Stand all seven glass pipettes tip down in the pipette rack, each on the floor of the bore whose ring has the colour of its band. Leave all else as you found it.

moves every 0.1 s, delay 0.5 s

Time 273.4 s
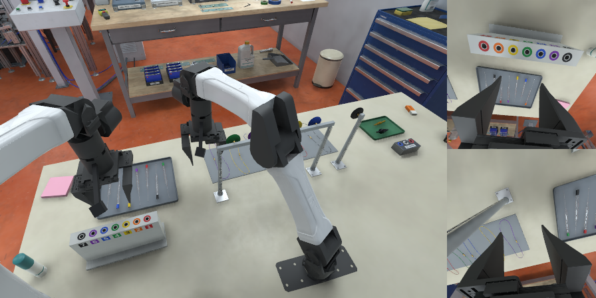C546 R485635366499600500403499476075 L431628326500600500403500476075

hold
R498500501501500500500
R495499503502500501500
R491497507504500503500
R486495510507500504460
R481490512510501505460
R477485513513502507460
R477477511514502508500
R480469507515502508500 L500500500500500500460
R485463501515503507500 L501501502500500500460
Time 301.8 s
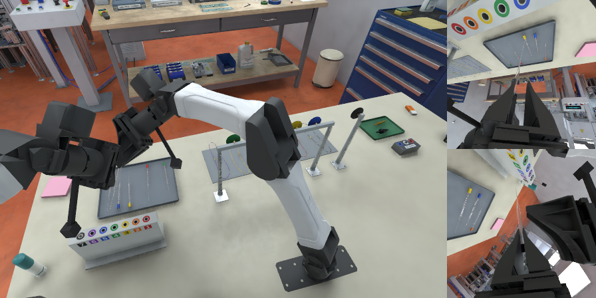C546 R430612343418545464501438422006 L426619336505583555402493520022

R493480471521501497500 L466506493494491486500
R493482470521501498500 L475504494496493489500
R493482470520502498500 L484503496498496493500
R495486469519502498500 L492501498499498496500
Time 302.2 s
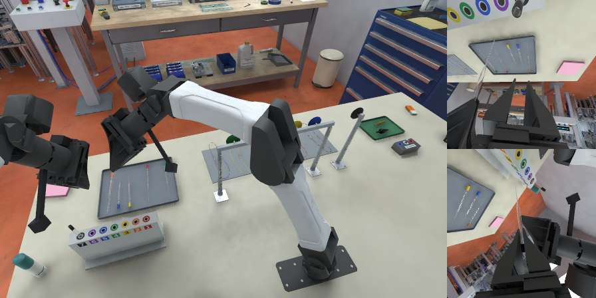C546 R428607336419553473498452412006 L409623335511591541401509507022

R498488468518501498500
R500493470515501498500 L499500499
R502495473512501498500
R502497480509501499500
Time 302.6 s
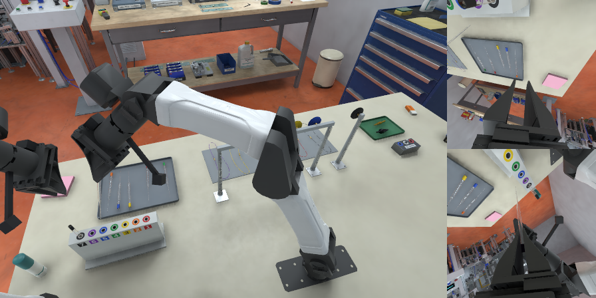C546 R426601325422561489495477403006 L398625332521591536403525495022

R502497486506500500500 L501500500
R501498493
R500499497
R499499499501500500500
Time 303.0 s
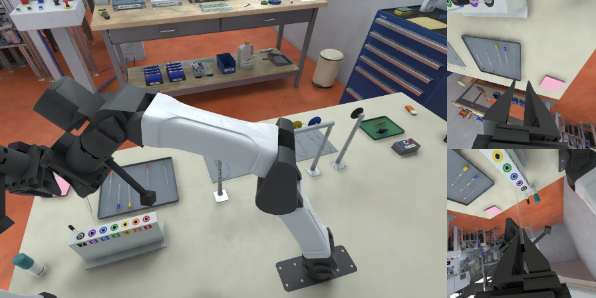C546 R425597314424565504493499400006 L396625332523591536404527493022

hold
hold
R498501501
R496502501
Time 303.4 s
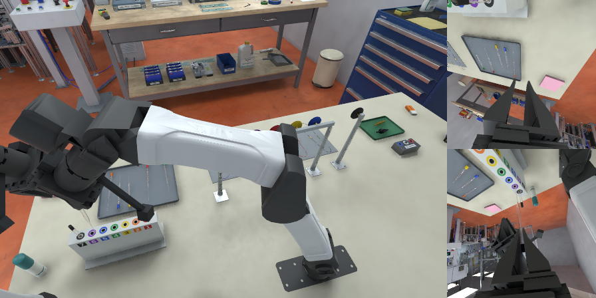C546 R426597309425565509493505400006 L396625332523591536404527493022

R493503501501500499500
R491504501
R491504502501501499500
R493504502501500499500
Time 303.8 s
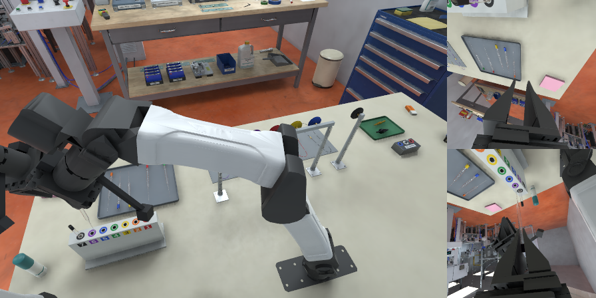C546 R425596309424565509493506400006 L396625332523591536404527493022

hold
hold
hold
R499502500
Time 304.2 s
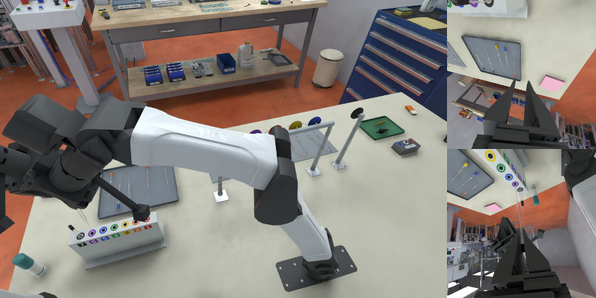C546 R423598309425565510492506400006 L396625332523591536404527493022

R498504499501500499500
R497508499501500498500
R497508499500500498500
R497507500500500498500
R497506500
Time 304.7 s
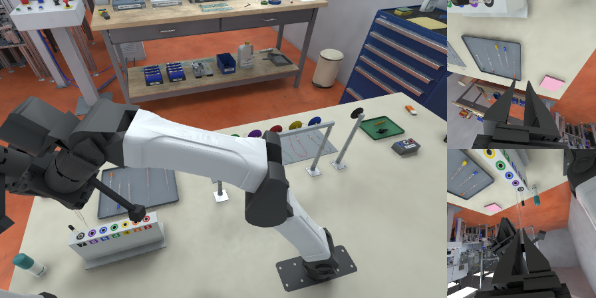C546 R421598310425566510492507401006 L396625332523591536404527493022

R498504500500500499500
hold
hold
hold
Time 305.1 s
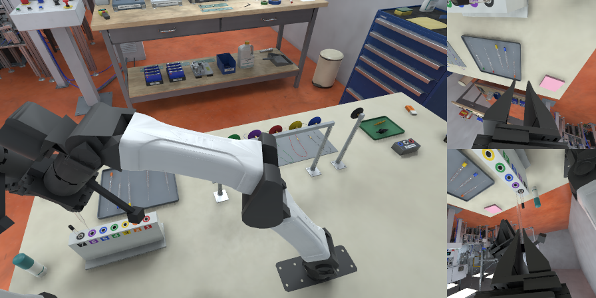C546 R420601309427567510493507401006 L396625332523591536404527493022

R499504501500500499500
R498508501500500498500
R497514501500500497500
R496519502500501496500
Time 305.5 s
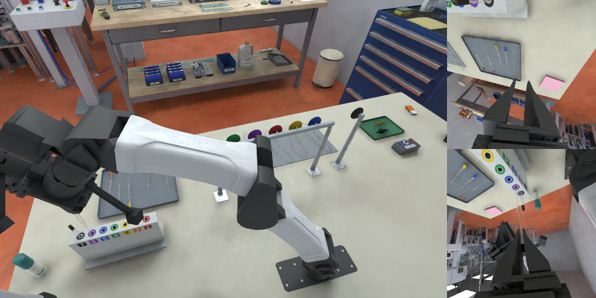C546 R420602309427568510493507401006 L396625332523591536404527493022

R496522501499500496500
R496524501499500497500
R496525500500500498500
R497526501
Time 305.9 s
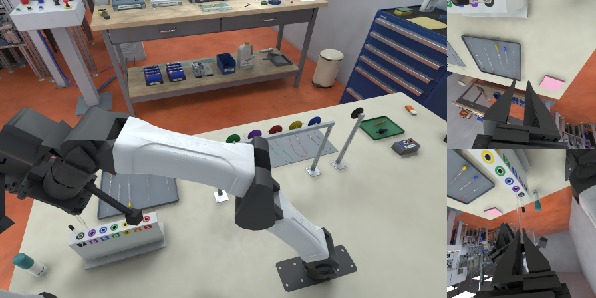C546 R419604310429570510493507401006 L396625332523591536404527493022

R498525501500500499500
R498524500
R498520501
R498516502
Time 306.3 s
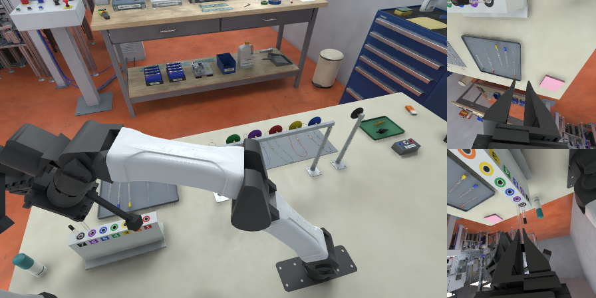C546 R418613310432572510493507401006 L396625332523591536404527493022

R498510501
R498505501
hold
R498500501
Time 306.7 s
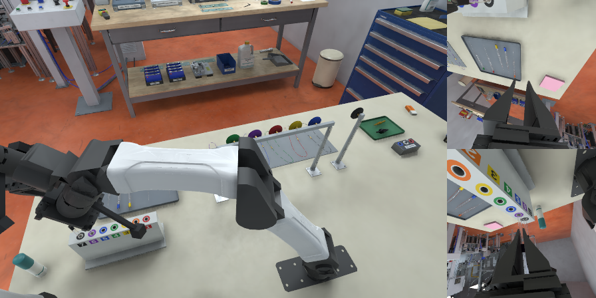C546 R417622310433573510493507400006 L396625332523591536404527493022

hold
hold
R498499501500500501510
hold
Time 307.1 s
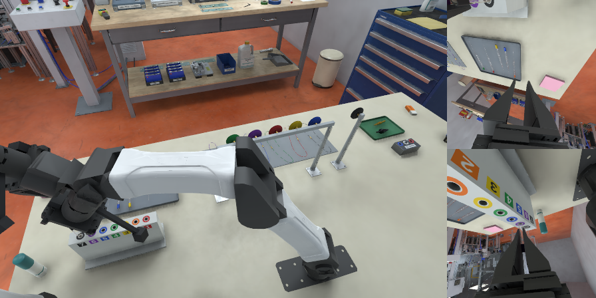C546 R417625310433574510493507400006 L396625332523591536404527493022

hold
R498499501
R499497501
R501493500
R503485500
R506475500
R510470499500502502506 L502501502499500500500
R514469500500504504500 L503503505497499500500
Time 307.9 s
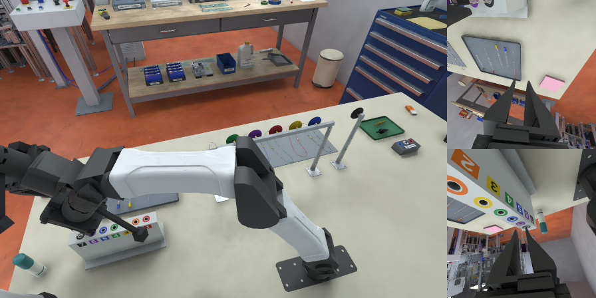C546 R417625310433573510493507400016 L396625332523591536404527493022

R516474503500508507500 L506508511494498501500
R517482505499511510500 L510513518490497502500
R519488507498514513500 L516519526486496503500
R519492508498515514500 L520525531484496504500
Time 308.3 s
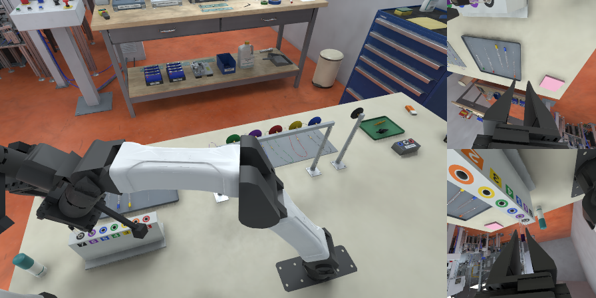C546 R419618310432573510492507401021 L397625332523591535404527494022

R520494509498516515500 L525530533483495506500
R521495510498516515500 L529533532484495508500
R521495509498516515500 L530533529486496509500
R520495508498516515500 L530531524488497508500
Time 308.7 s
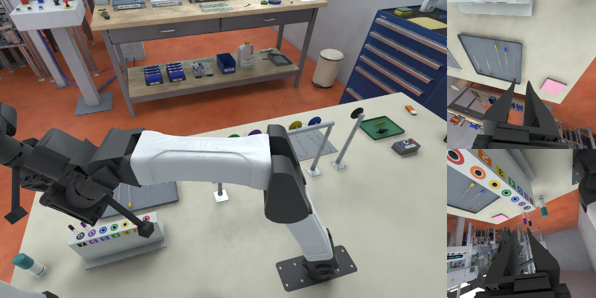C546 R425610311426564519479504402022 L400630338520595525404523487022

R520495507498516515500 L525526518491497507500
R520495507499516515500 L519520512494498506500
R519495507499515514500 L511512506496499504500
R518495507498514513500 L505506503
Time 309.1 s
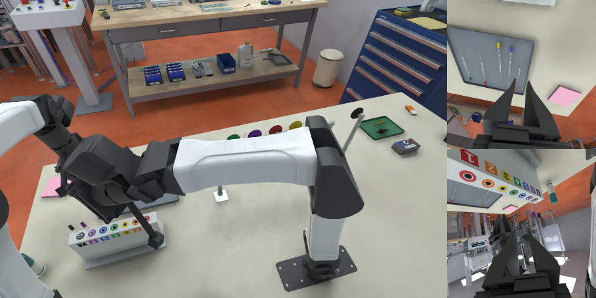C546 R433608315420550534459496409022 L410641350510599507403511478022

R515496506498512512500
R510497505499508509500
R506498503500505505500
hold
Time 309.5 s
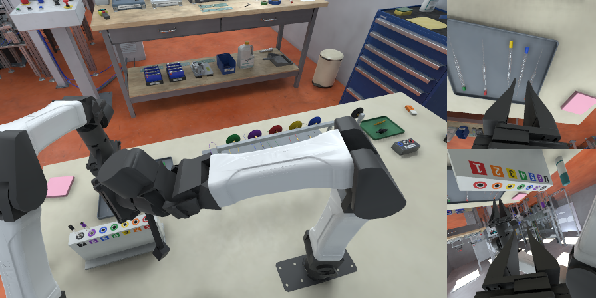C546 R440607317421536549443486419022 L417649355502600498403502475022

hold
hold
L498503501500499500492
L496506503
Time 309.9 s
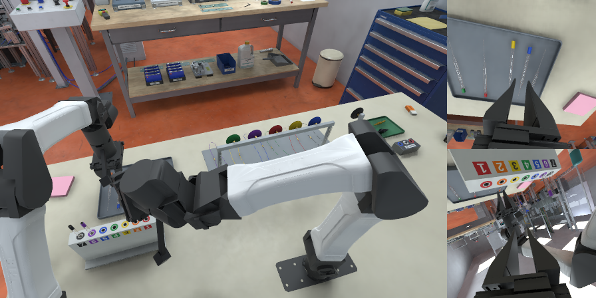C546 R445606319424528558436478426022 L418649356502600497403501475022

L494510507
L493514510
L493516510
L495517508
L497516505
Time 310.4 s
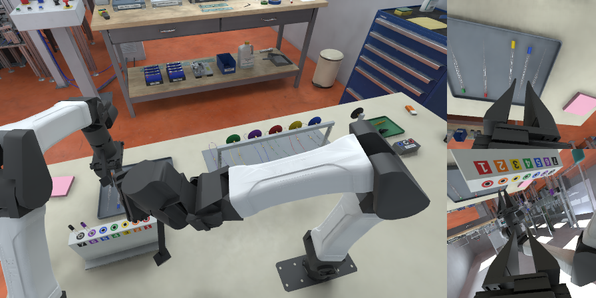C546 R445606319424528558436478427022 L418650356502600497403502475014

L498514503
L499511501
L499507500
L499504500
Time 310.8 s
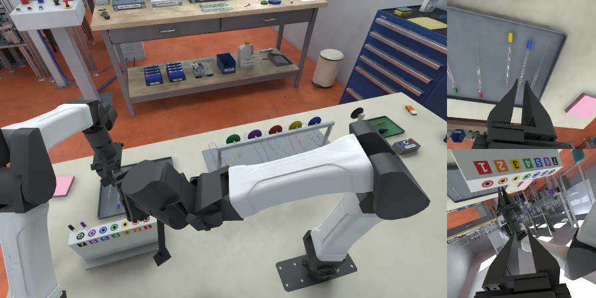C546 R445606319424528558436478427022 L415655359502600497403501474014

hold
L500502500499500500493
hold
L500502501500500500500
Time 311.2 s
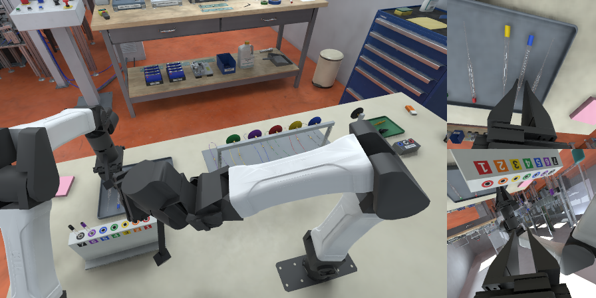C546 R445606319424528558436478427022 L415660360502600497403501474014

L500502501
hold
hold
hold
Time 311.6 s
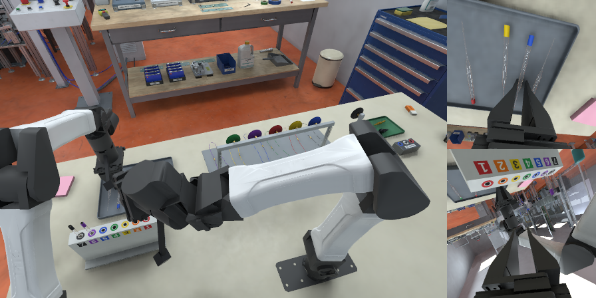C546 R445606319424528558436478427022 L415660360502600496403501474006

hold
L500497501
L500491500
L502483498500498499500
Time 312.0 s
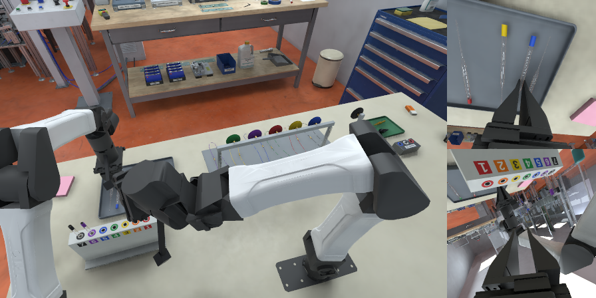C546 R445606319424528558436478427022 L415660360502600497403501474006

L505477496500496497500
L511474494500492493500
L516475492500489490500
L519478490500486488500
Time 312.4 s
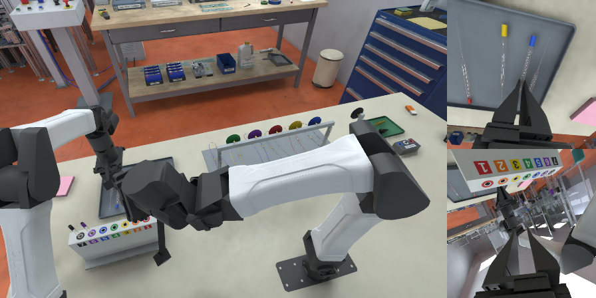C546 R445606319424528558436478427022 L415659360502600496403501474006

L521480488499484487500
L522480486498483486500
R500498501500501501506 L523480487498484486500
R502498501500502502500 L522479487497484485500
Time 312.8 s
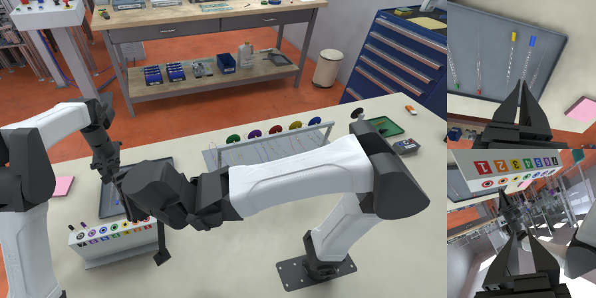C546 R445606319424528558436478427022 L418650358510599497406508466006

R504497502500504504500 L521479488497484485500
R508497504499506507500 L520478489496484485500
R511497506499509509500 L519478489495485485500
R515496507499512512500 L518478489495485485500
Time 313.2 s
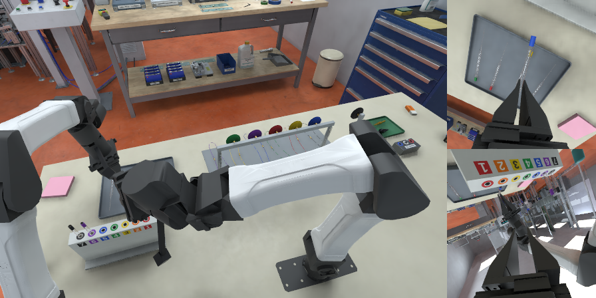C546 R445606319424528559435478427028 L426643353527596499418523447006

R517495507499514513500 L518477489495486485500
R519494507499515514500 L518475488494486485500
R520495507498515515500 L516475489494486485500
R520496507498513514500 L514476489494487486500
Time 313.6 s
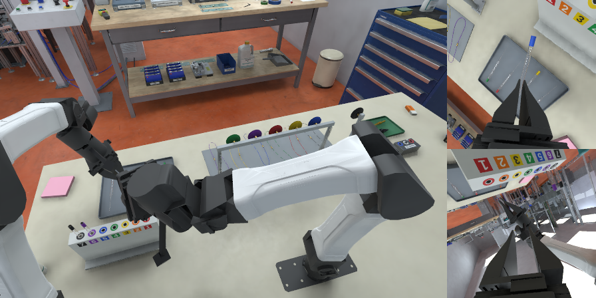C546 R448605321427523564432472432028 L434635349545589502436534431006

R518497507498511512500 L512479490494489487500
R514497505499508509500 L509484492495492490500
R510498503499506506500 L506489494497495494500
hold
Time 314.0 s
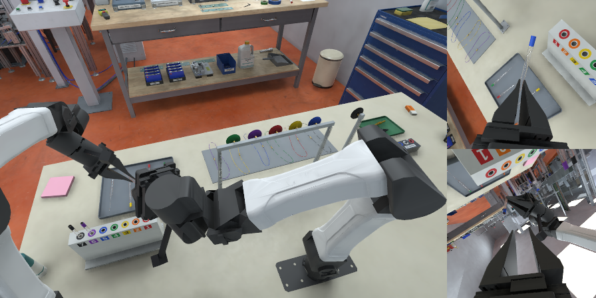C546 R455604323437513577426460446028 L440626345561579505457538418006

L501497499500499498500
R500498500500500502500 L500499500
hold
L500500500500500500500
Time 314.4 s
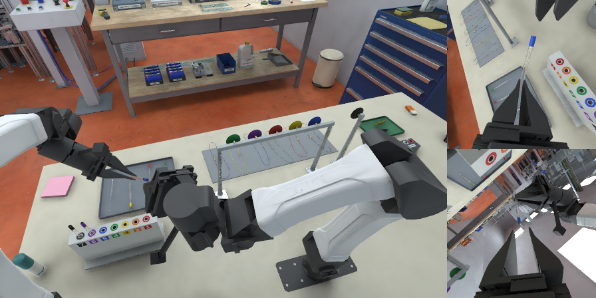C546 R461603325445507583426450455028 L444620341570571508472538412006

hold
hold
R498500502500501500500
R495500505501502499500
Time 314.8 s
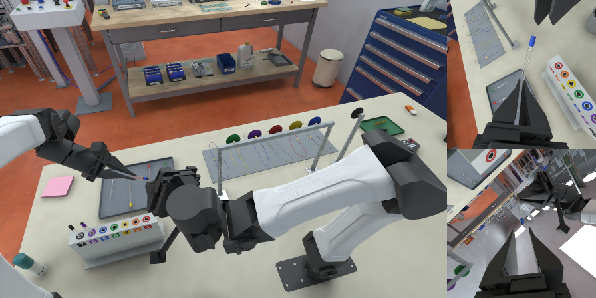C546 R461603325446506584426449456028 L444619341571570508473538411006

R490502509501502498500
R487504513501502498500
R485506514
R485507514
R486508513
R487509512
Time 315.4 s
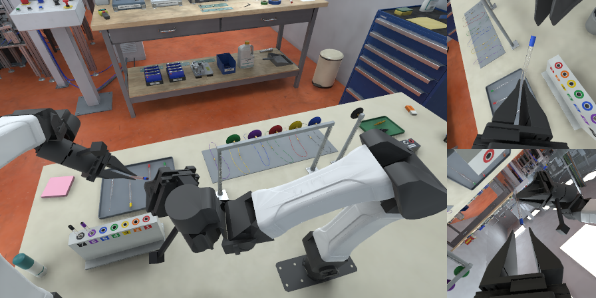C546 R460603326447506585425450457028 L444619341571570508473538411006

R490507509
R493504507
hold
hold
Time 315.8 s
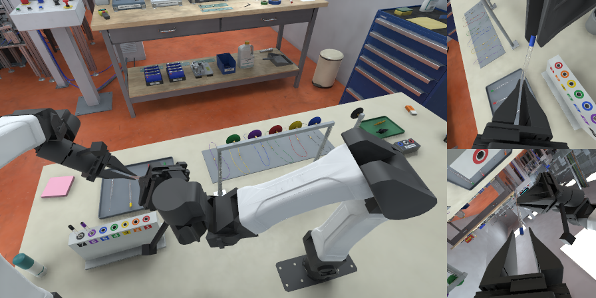C546 R455605332448507585424451458028 L444619341571570508473538411006

R499500500
R499500500500500500479
hold
hold
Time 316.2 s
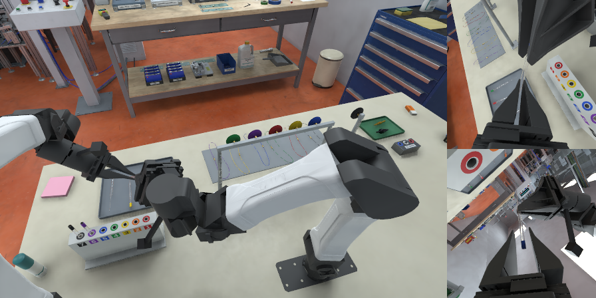C546 R451608335449507585424451458028 L444619341571570508473538411006

R499500500
hold
hold
L500499500500500500512
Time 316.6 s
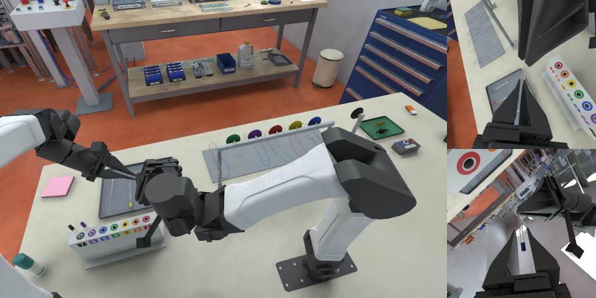C546 R451608335449507586424451458006 L444619341571570508473538411006

hold
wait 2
L498498500500500500504
L495495499
L489492497501500500500
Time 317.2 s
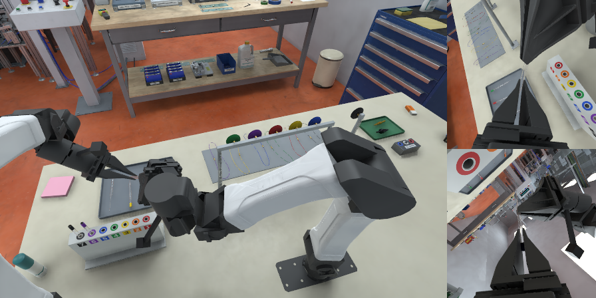C546 R451608335449507586424451458006 L444619341571570508473538411018

L481489497503502501500
R499499500500499499500 L473491496506504503500
R498498499500498498500 L468496494509506505500
R497496496500495495500 L465504492512508506500
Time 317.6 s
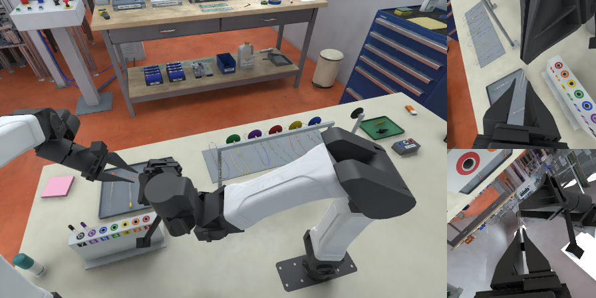C546 R451608335449507586424451458006 L444619341571570508473538411022

R496494493500492492500 L463509491514510507500
R494491490500489489500 L462513490515511509500
R493490488500486487500 L461515488515512509500
R491490487500485486500 L463515487514512509500
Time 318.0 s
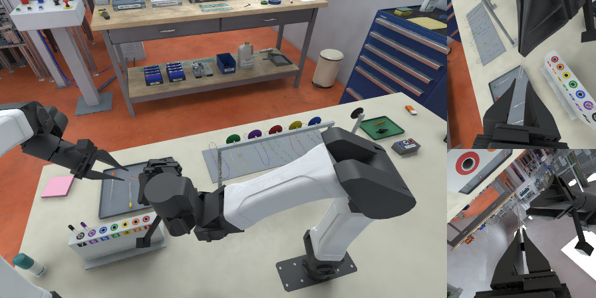C546 R451608335448507585424451458006 L436615340569571510469542414022

R490490486500485485500 L466513487512511508500
R489490486501485485500 L472511489510509507500
R489491486501485485500 L480508491507507505500
R488492486501484484500 L488505494504505503500
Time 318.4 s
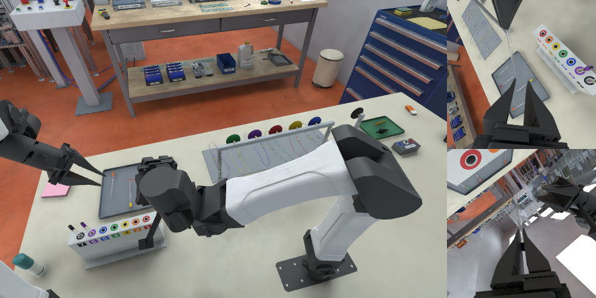C546 R449605332440513579424459449006 L422619337564576515455552428022

R488492486500484484500 L494502497
R487493485500485484500
R486494484500485485500
R486494485501485485500
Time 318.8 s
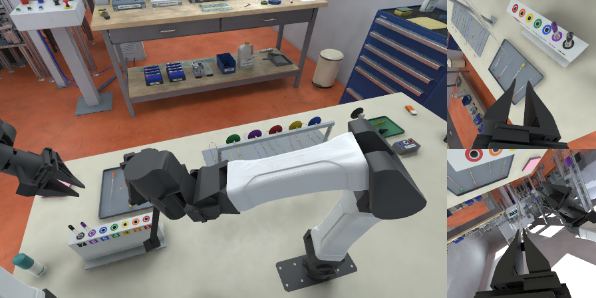C546 R444601327429525566430473434006 L410624333558579519441557443022

R486494484501485485500
R486496485501485484500
R488498485501485484500
R489500485501485485500
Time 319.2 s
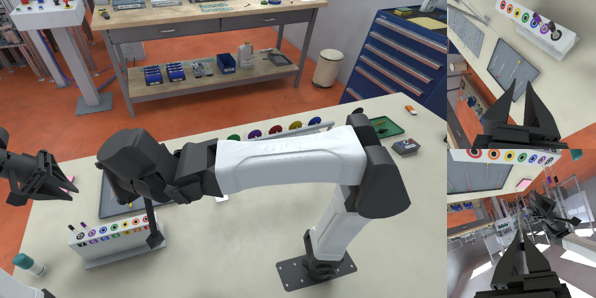C546 R440598322423537552439485422006 L408624332557580519438557446022

R492500486500487487500
R494501489500489489500
R496500492500492492500
R498501495500495495500
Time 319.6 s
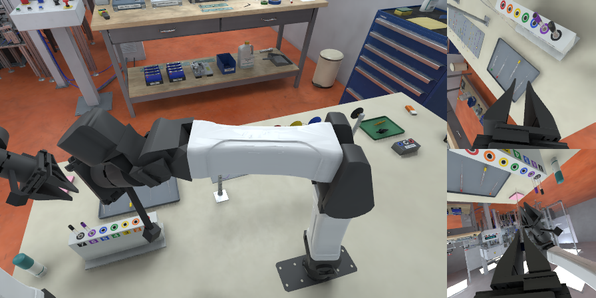C546 R434595316424554536456497410006 L408624332557580519438557446022

hold
hold
hold
R498502500
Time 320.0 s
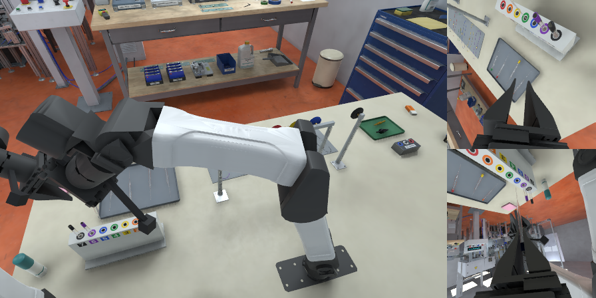C546 R431595311428565524471503404006 L408624332557580519438557446022

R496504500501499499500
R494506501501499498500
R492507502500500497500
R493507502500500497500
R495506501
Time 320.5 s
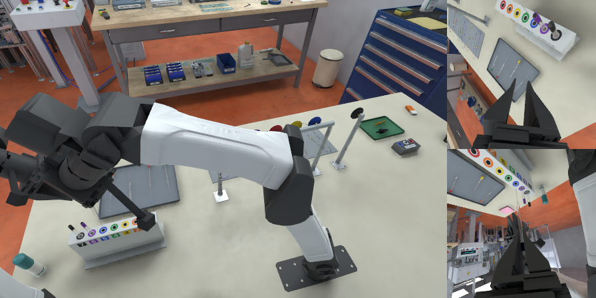C546 R430595311429567522473504404006 L408624332557580519438557446022

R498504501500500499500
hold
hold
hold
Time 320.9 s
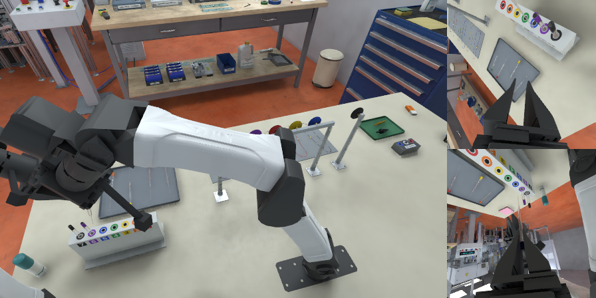C546 R428597311431569522474505404006 L408624332557580519438557446022

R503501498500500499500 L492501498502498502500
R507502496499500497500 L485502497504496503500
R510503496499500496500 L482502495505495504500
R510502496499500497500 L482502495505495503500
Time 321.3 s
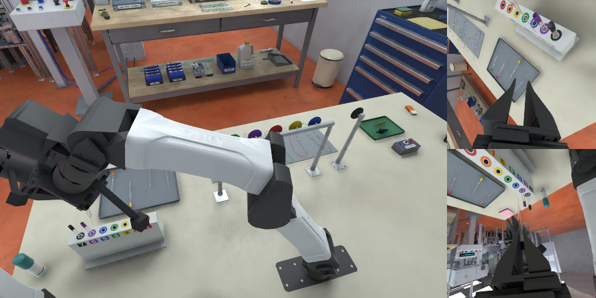C546 R427598311432570523474506404006 L408624332557580519438557446022

R507502497 L488502496503497502500
hold
hold
hold
R500501500499500499500
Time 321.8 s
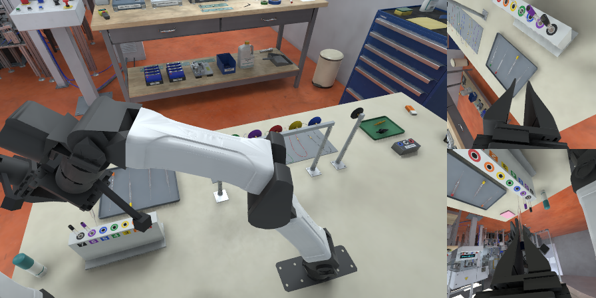C546 R429599310434572522474506404006 L404625331554580524438558446022

R499502501
R498505501499500498500
R498507502
R498508502499501498500
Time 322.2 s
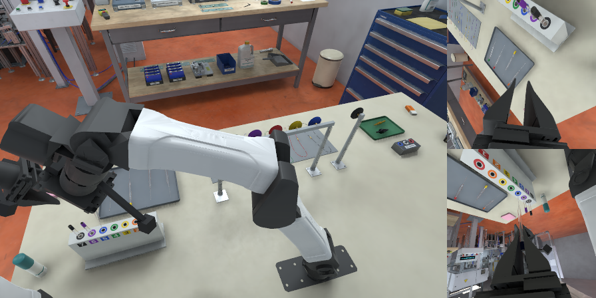C546 R431600310435573522474506404006 L401625330552581528439558446022

R498507501
hold
hold
hold
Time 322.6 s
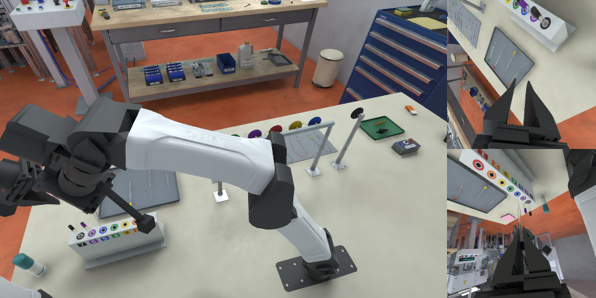C546 R430601310436574521474505403006 L401625330552581528439558446022

R498505500499500499500
R496509500499500498500
R493514501499500497500
R491518502499500496500
R490520502499500496500
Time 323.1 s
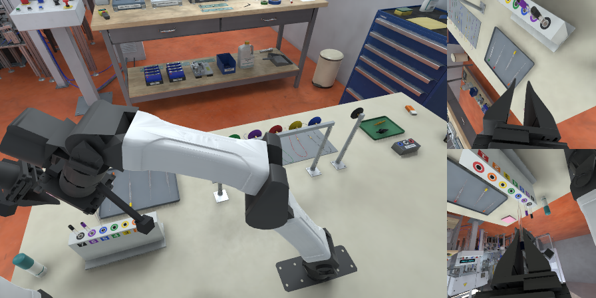C546 R430602311437575521474505404006 L401625330552581528439558446022

R489521502
R488521502499500499500
R488526502
R491525501500499498500
